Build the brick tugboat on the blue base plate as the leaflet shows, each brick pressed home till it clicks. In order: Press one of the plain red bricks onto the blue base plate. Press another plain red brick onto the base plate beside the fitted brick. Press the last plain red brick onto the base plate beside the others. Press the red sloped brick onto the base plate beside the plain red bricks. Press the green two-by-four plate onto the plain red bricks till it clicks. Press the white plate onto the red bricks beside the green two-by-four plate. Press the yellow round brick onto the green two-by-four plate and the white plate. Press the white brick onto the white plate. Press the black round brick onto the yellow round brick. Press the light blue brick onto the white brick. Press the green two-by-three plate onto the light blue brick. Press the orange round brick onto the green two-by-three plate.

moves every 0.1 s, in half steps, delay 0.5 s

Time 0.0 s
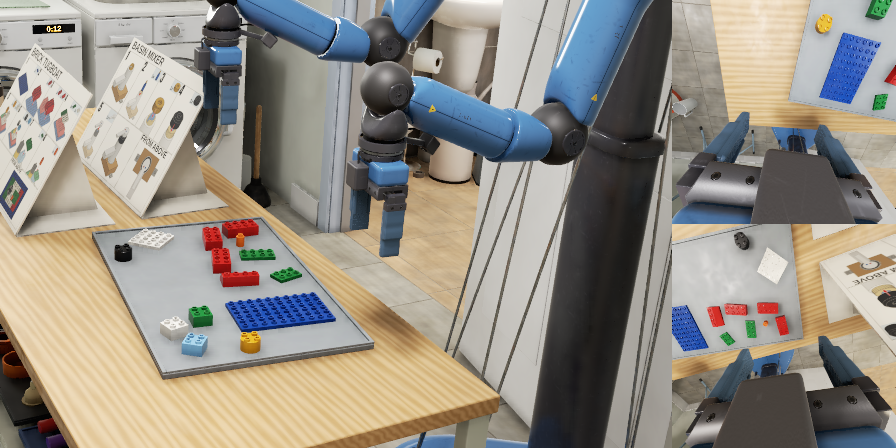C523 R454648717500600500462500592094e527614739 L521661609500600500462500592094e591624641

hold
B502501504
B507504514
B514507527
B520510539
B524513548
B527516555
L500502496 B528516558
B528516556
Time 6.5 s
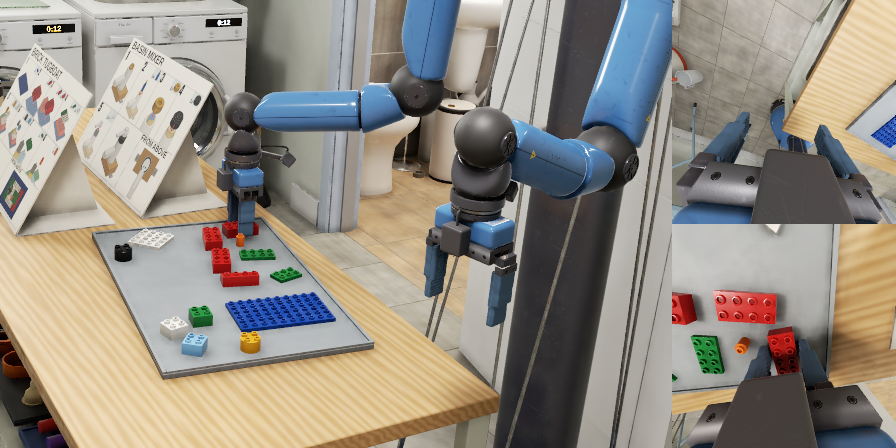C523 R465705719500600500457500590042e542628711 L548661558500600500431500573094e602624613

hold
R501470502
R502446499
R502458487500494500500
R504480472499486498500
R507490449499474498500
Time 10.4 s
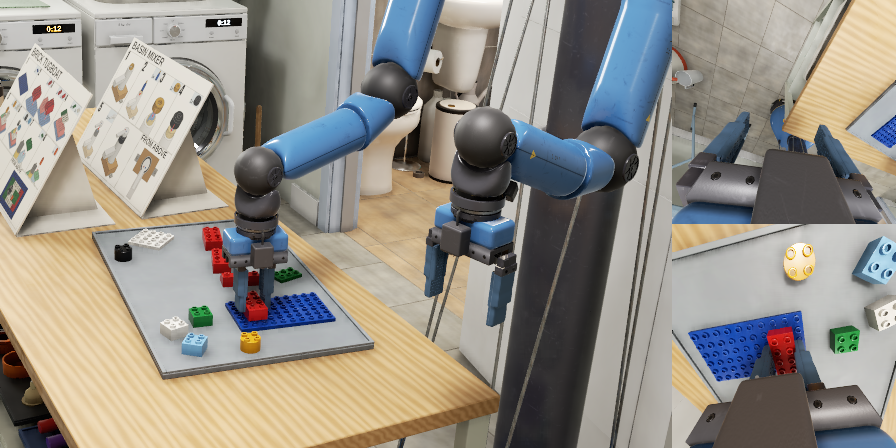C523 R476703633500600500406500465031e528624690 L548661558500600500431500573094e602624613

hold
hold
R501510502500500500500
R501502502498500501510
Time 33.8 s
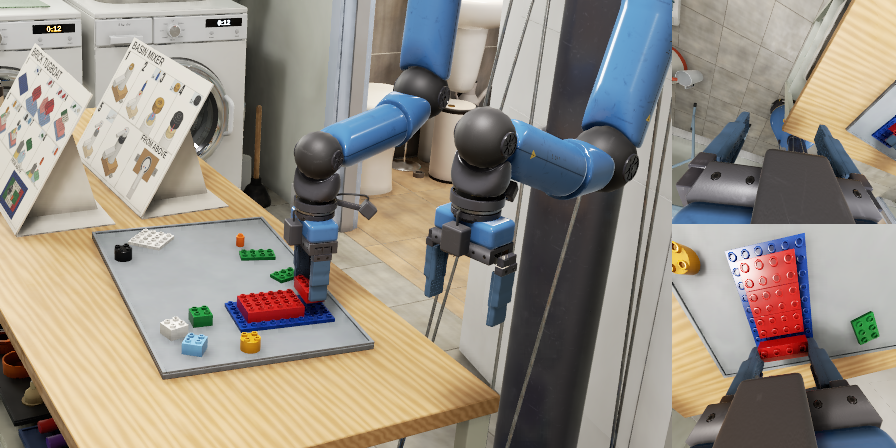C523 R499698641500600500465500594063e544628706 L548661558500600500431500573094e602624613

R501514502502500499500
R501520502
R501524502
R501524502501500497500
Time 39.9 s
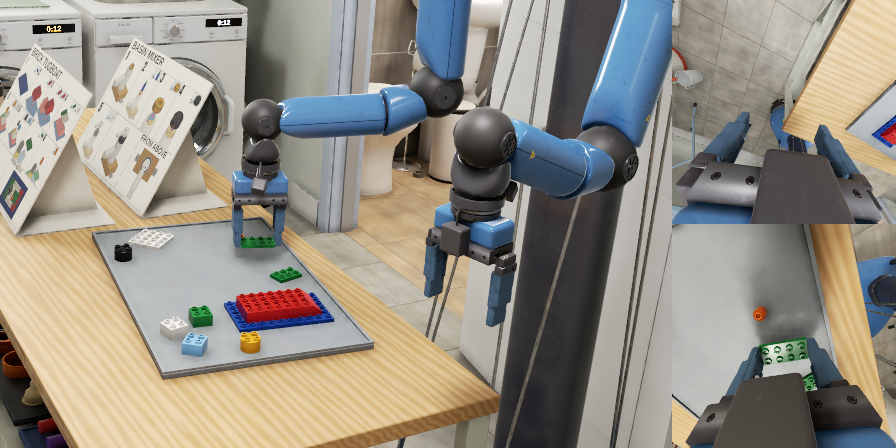C523 R474699692499600500598501522063e551628711 L548661558500600500431500573094e602624613

R501494391500410500500
R501496388499408498500
R502496390499410498500
R500498393497414499500
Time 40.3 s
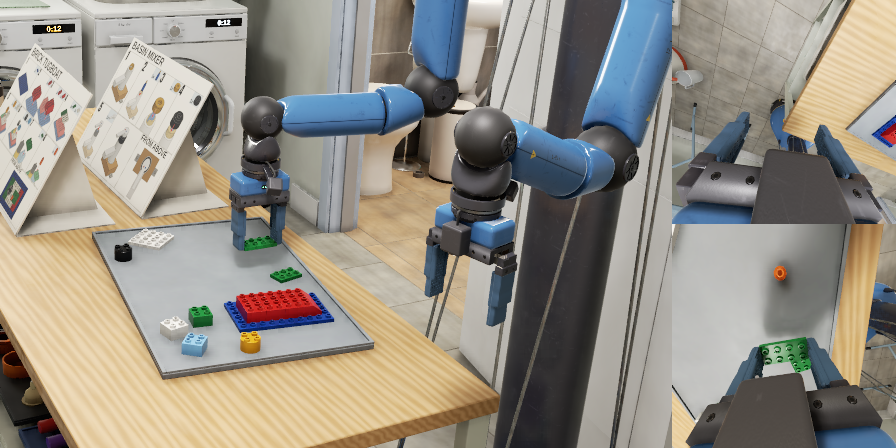C523 R475696680500600500583500555063e549628711 L548661558500600500431500573094e602624613

R500502405497422499500
R502502420499434498500
R501502443500452500500
R499504463498470501500
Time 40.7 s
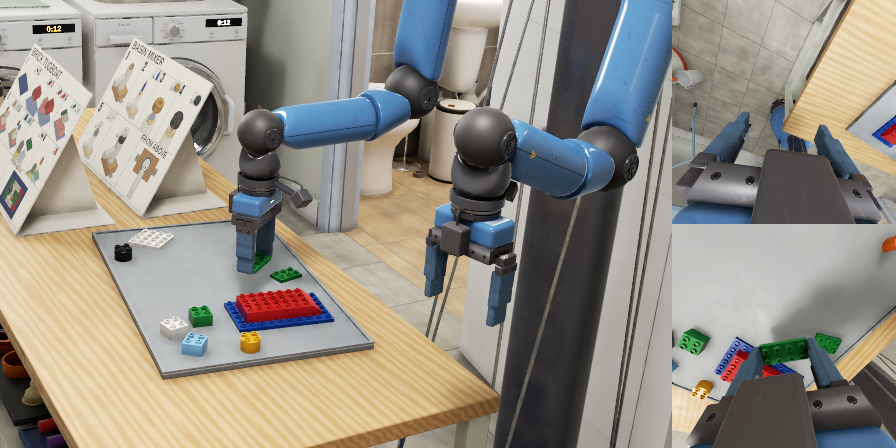C523 R475695656500600501529499596063e539628705 L548661558500600500431500573094e602624613

R500508484498486501500
R501508497
R501508502
hold
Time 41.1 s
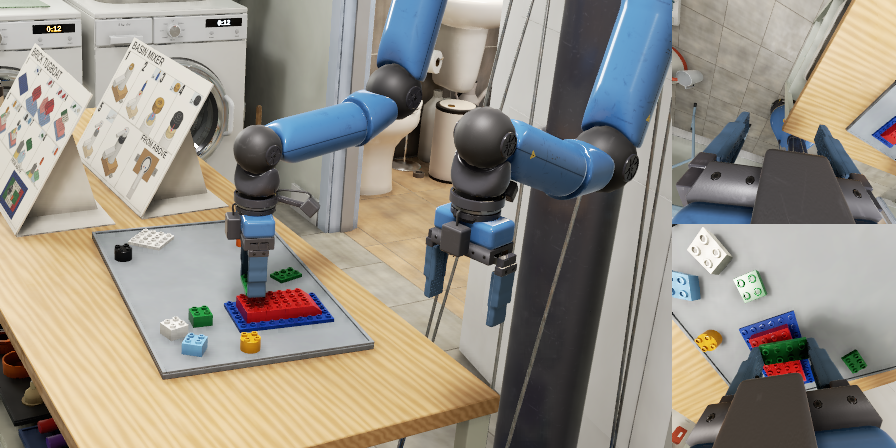C523 R475695636500600501474500597063e531625694 L548661558500600500431500573094e602624613

R500502500
R500502500
hold
hold
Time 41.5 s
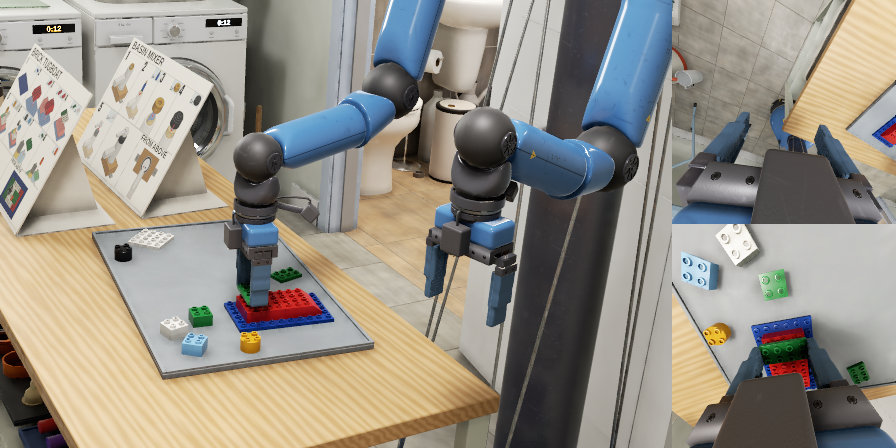C523 R476697633500600500465500594063e529624691 L548661558500600500431500573094e602624613

R500504500
R500508500
R500508500
R500508500
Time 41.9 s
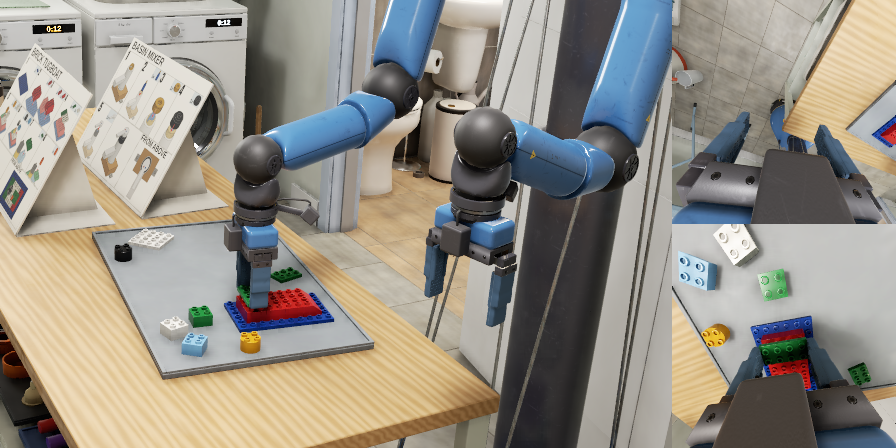C523 R475698633500600500465500594063e529624691 L548661558500600500431500573094e602624613

R500510500
R501514502502500499500
R501520502
R501526502502500496500
hold
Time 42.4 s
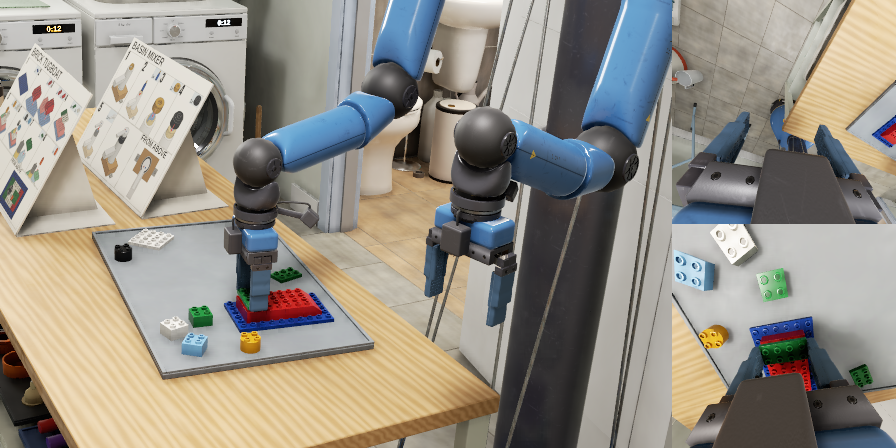C523 R476699633500600500465500594063e529624690 L548661558500600500431500573094e602624613

hold
hold
hold
R501510502500500500500
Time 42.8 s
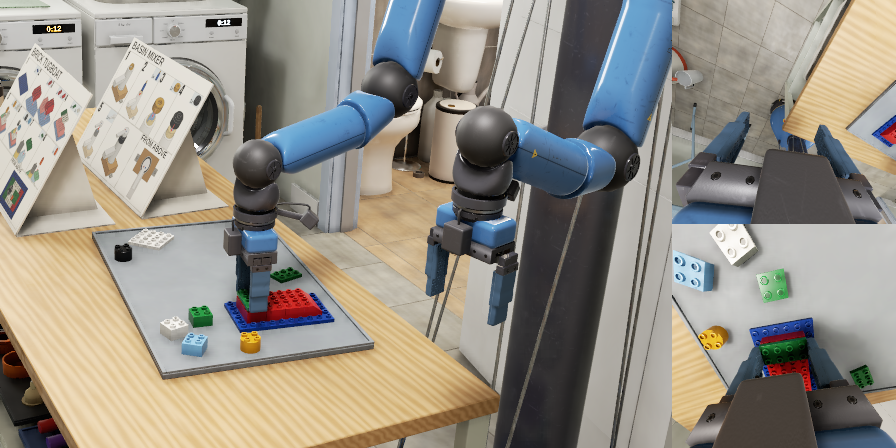C523 R475699632500600500466500594063e528624690 L548660558500600500431500573094e602624613

R501502502498500501510
R500500500498500501509
hold
hold
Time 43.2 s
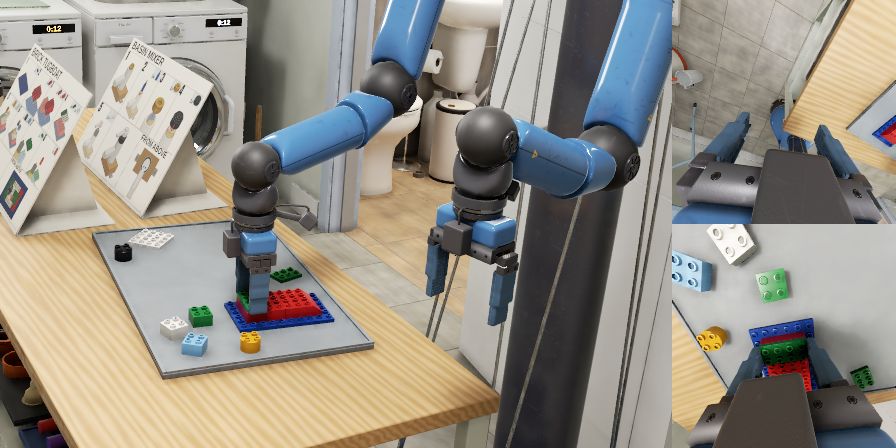C523 R475700632501600501466499594063e527624689 L549661558500600500431500573094e602624613

R501496502
R501482502
R498470501
R492476510500502500500
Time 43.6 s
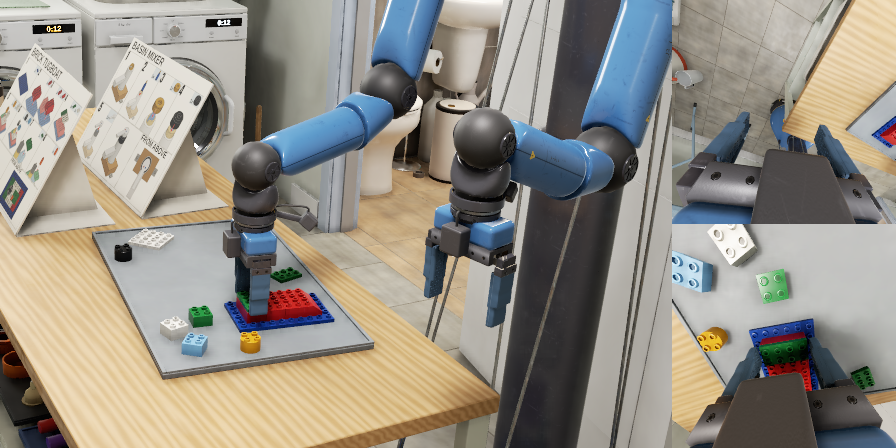C523 R475700632500600500466500594073e528624690 L548661558500600500431500573094e602624613

R485488523500506500500
R472494542500512500500
R458494562500518500503
R446494578500520500500
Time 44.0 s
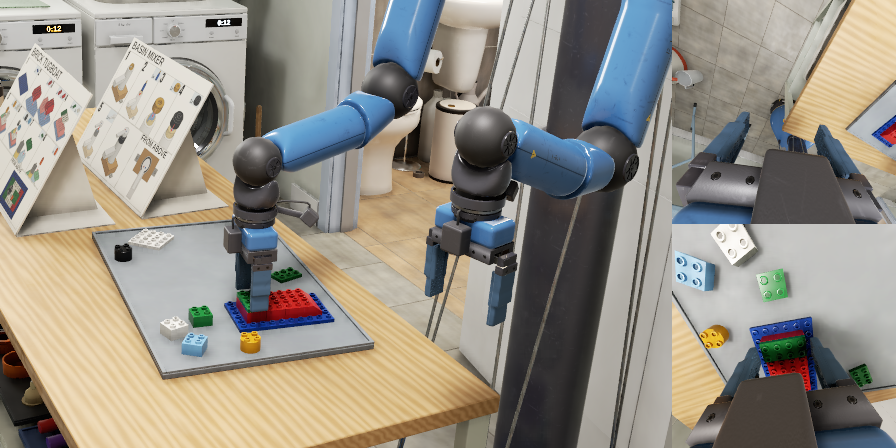C523 R475698633500600500466500594072e528624690 L548661558500600500431500573094e602624613

R440494587500522500500
R437496590502524499500
R435500591502526499500
R434502592501526502500
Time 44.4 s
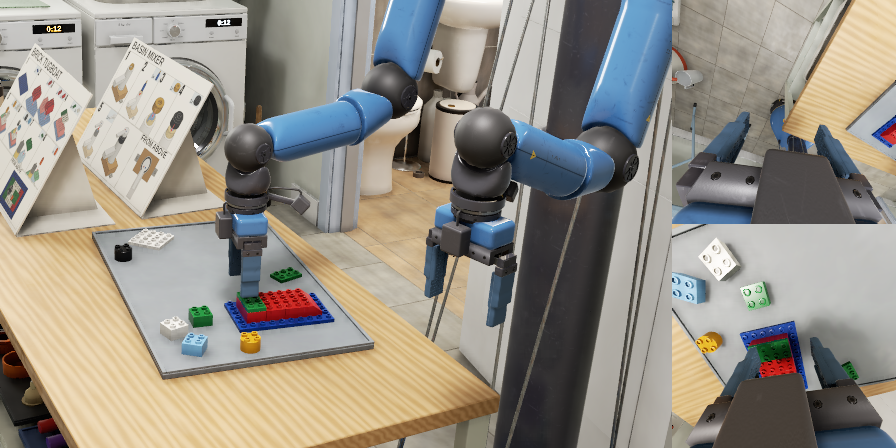C523 R469695642500600500474500597072e528625694 L548661558500600500431500573094e602624613

R432500593501526502500
R435502594501526502500
R435504594501526502500
R435506591502524499500
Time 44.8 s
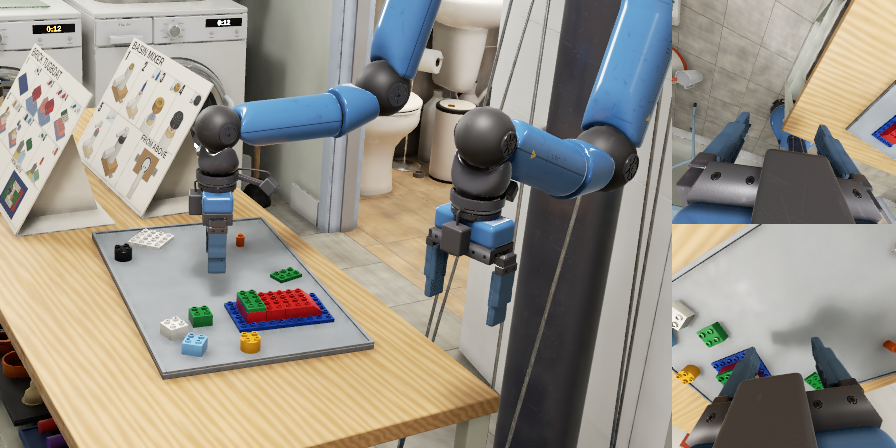C523 R457694659501600500489500599075e526625698 L548661558500600500431500573094e602624613

R436506589502524499500
R445506579501522502500
R454508567501518502500
R466508548501512502500
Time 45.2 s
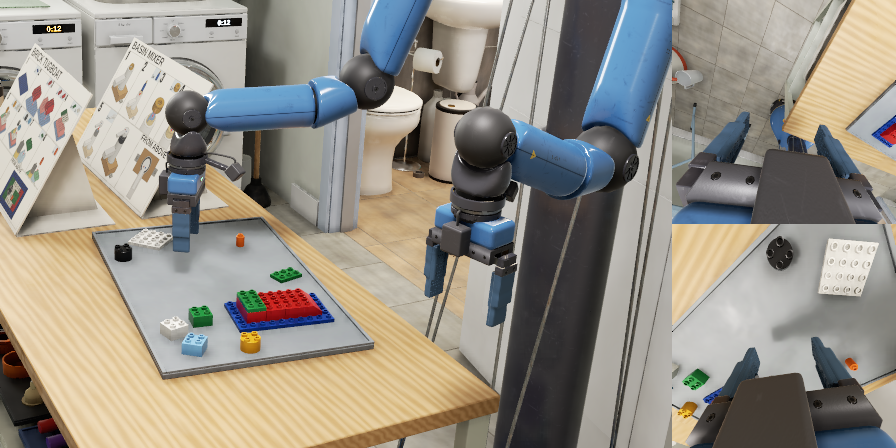C523 R440695682500600499512501599075e517623702 L548661558500600500431500573094e602624613

R478506529501508502500
R491508512
R499508503
R500504500
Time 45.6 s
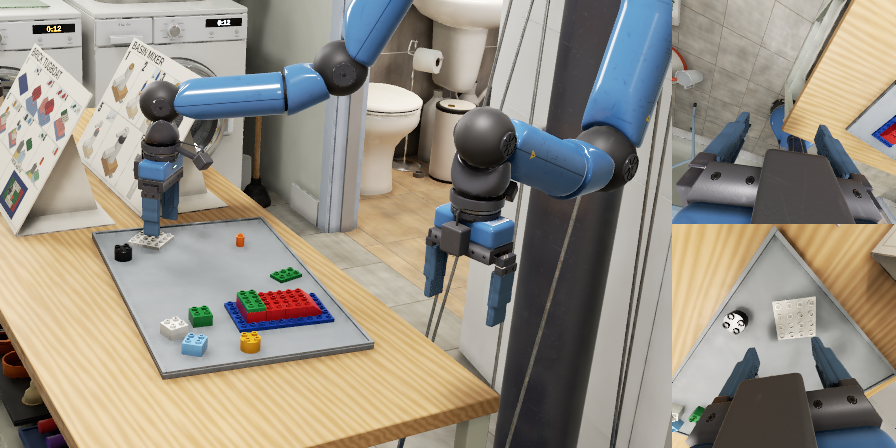C523 R428697700500600500528500596075e505618707 L548661558500600500431500573094e602624613

R500502500
hold
hold
hold
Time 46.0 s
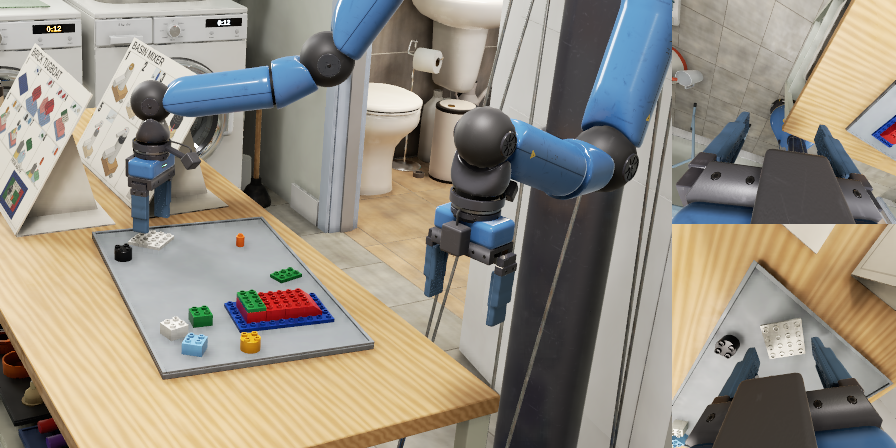C523 R425698704500600500532500595075e501616708 L548661558500600500431500573094e602624613

R500522500
R502542499
R500536500
R500522500
R500510500
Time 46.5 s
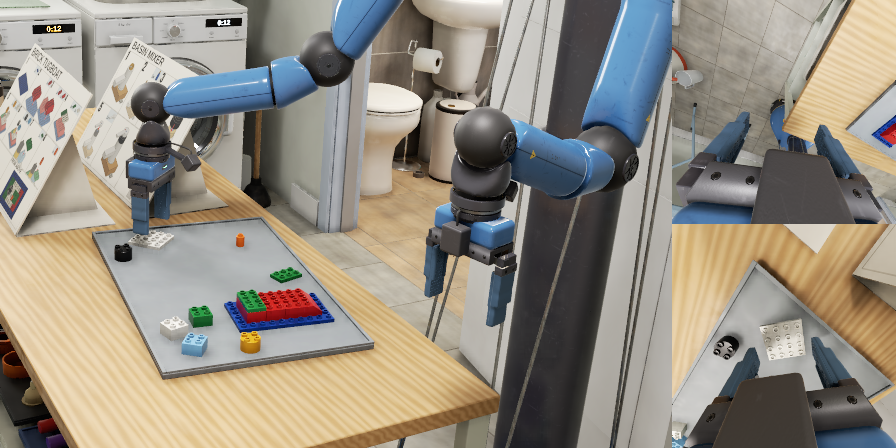C523 R425699704500600500532500595075e501616708 L548661558500600500431500573094e602624613

hold
hold
R503498501500500500477
hold
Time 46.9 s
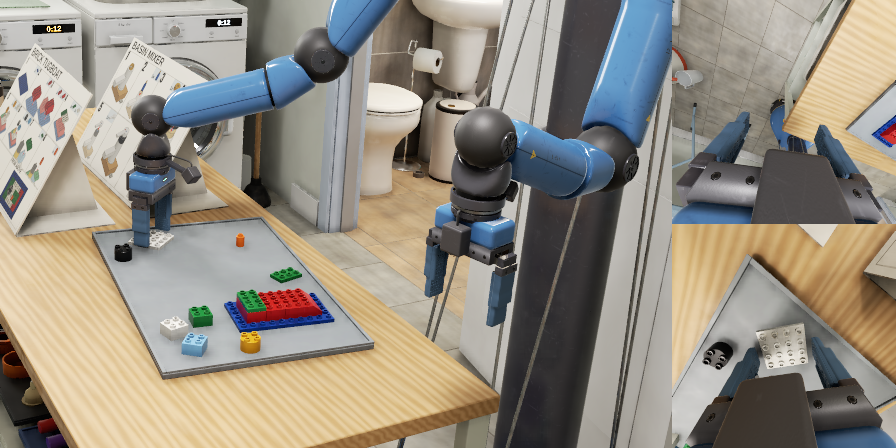C523 R425706704500600500531500595075e497614707 L548661558500600500431500573094e602624613

R500500500
hold
hold
hold
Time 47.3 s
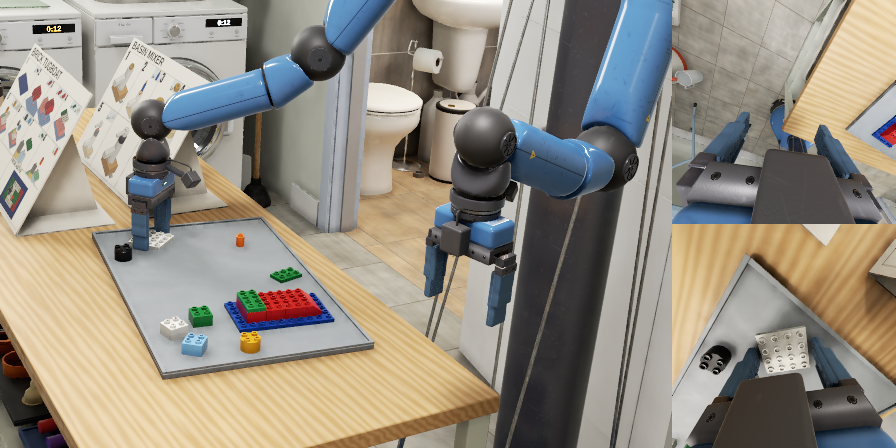C523 R425707704500600500531500595075e497614707 L548661558500600500431500573094e602624613

hold
hold
R500470500
R502446499
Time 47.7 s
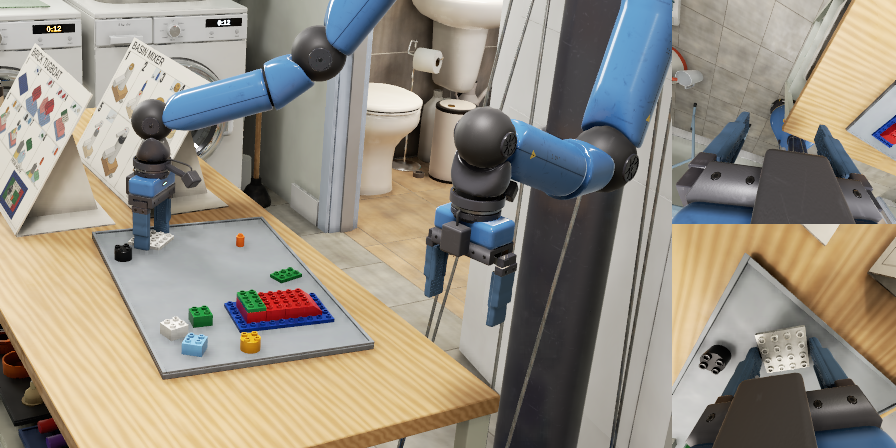C523 R425707704500600500532500595063e497614707 L548661558500600500431500573094e602624613

R508454490500498500500
R520476479500494500500
R537486460500488500500
R553488443499484498500
R567490428499480498500
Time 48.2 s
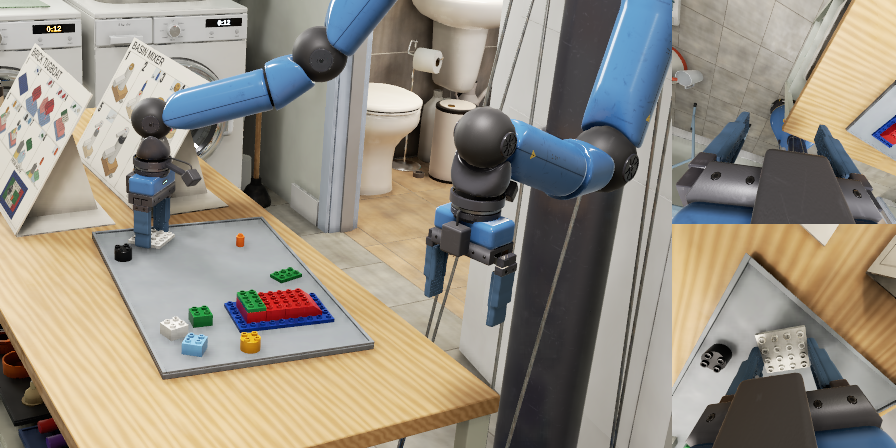C523 R425704703500600500531500595063e499615708 L548661558500600500431500573094e602624613

R575490419500476500500
R582492415500474500500
R582492415500474500500
R581494413499476498500
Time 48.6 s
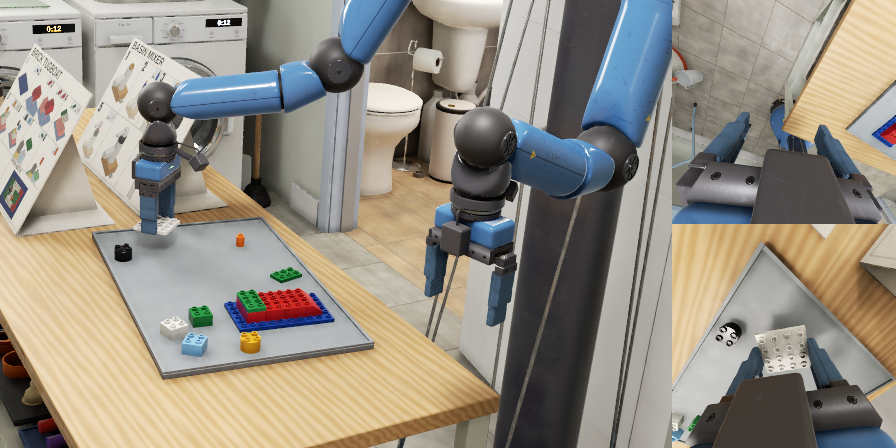C523 R431697697500600500525500597063e510621705 L548661558500600500431500573094e602624613

R581496413499476498500
R581498413499474498500
R580498411499474498500
R579498414499474498500
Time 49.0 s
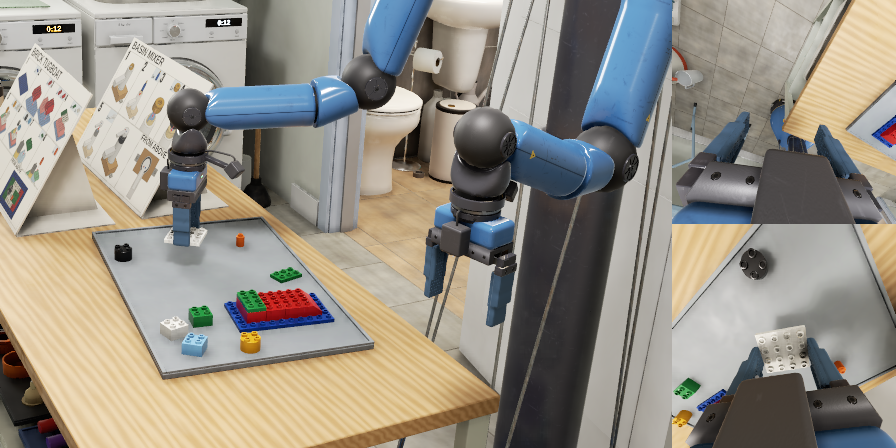C523 R448695679500600500507500600063e525625703 L548661558500600500431500573094e602624613

R579500417497476499500
R569502424497478499500
R557502436500482500500
R540502453500488500500
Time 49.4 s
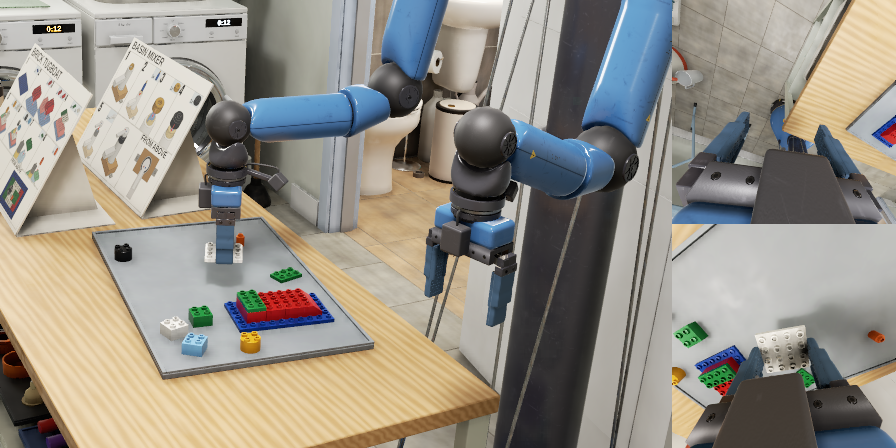C523 R464694662500600501490499599063e533627702 L548661558500600500431500573094e602624613

R524502470499492498500
R512506486499496498500
R504508495
R500508500
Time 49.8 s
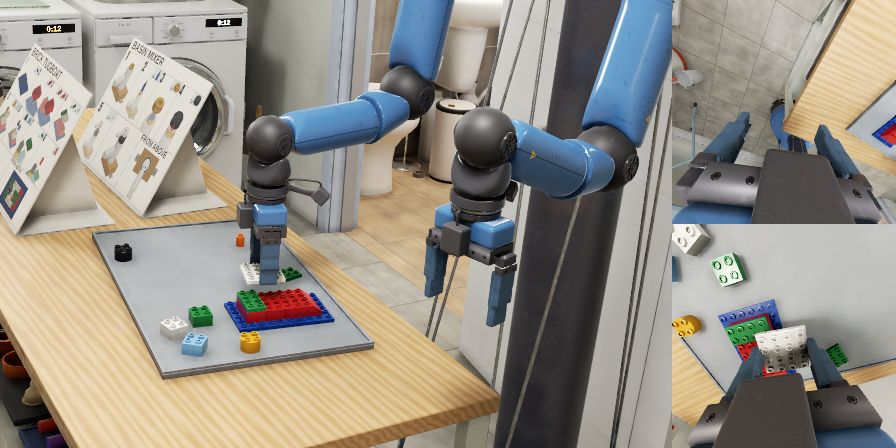C523 R481694644500600500472500596063e537627701 L548661558500600500431500573094e602624613

R498506501
hold
hold
hold
